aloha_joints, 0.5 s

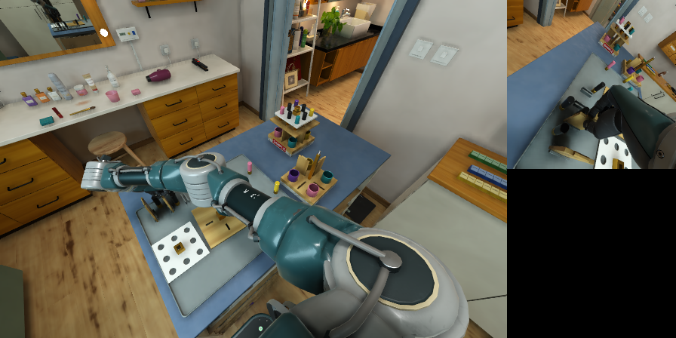R joints 71 -1 -86 41 46 -104 134, 672 -44 109, 0 0 -100, -2 -100 0, 0, tips 15 34 125, 17 51 125, 6 44 74, -10 41 65, -21 39 59. Torso joints 854. Base. Head -39 48. Camera 160 -51 713, 50 -42 -76, -63 -78 2
[1.244, -0.019, -1.494, 0.721, 0.809, -1.821, 2.337, 0.00, 0.015, 0.034, 0.125, 0.017, 0.051, 0.125, 0.006, 0.044, 0.074, -0.010, 0.041, 0.065, -0.021, 0.039, 0.059, 0.854, 0.000, 0.000, 0.000, -0.683, 0.837]

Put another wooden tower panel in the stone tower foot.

[1.265, -0.009, -1.481, 0.751, 0.813, -1.850, 2.331, 0.00, 0.018, 0.057, 0.115, 0.020, 0.034, 0.117, 0.006, 0.044, 0.069, -0.010, 0.040, 0.060, -0.020, 0.039, 0.054, 0.854, 0.000, 0.000, 0.000, -0.683, 0.837]
